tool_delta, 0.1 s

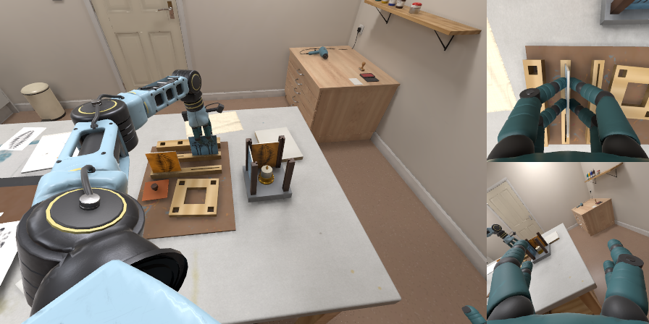R 382 377 64, 2 16 99, 90 43 -9, 112, tips 19 -66 131, 19 66 131, -19 66 131, -19 -66 131. L -137 514 639, 14 99 1, 11 0 -99, 0, tips 19 6 131, 19 -7 131, -19 -8 131, -19 6 131. Base. Head 45 45. Camera 622, 0 70 71, 100 0 0

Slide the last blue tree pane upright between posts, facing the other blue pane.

R500500500500500500500 L500500500t500478486i500535474m500532478r500468477 B500500500 E500500
